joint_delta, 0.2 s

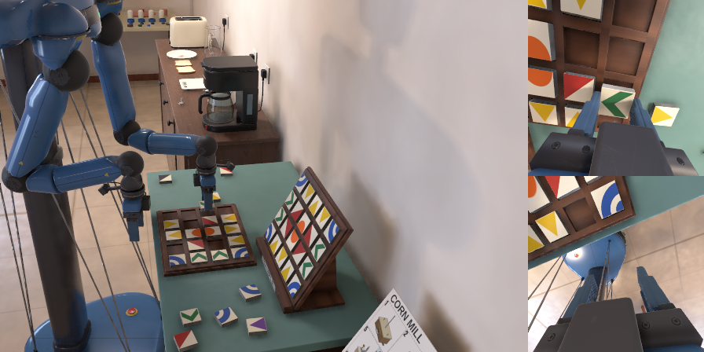R joints 3 -35 141 0 -106 -3, 220 -222 132, 0 0 -100, 0 -100 0, 66. L joints -25 2 98 0 -100 -143, 414 57 57, 0 0 -100, -20 98 0, 49. Torso joints 779. Base. Camera 521 -1541 1059, 5 87 -49, 100 -4 4

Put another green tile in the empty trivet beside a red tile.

L500503488500503505490 B500500500
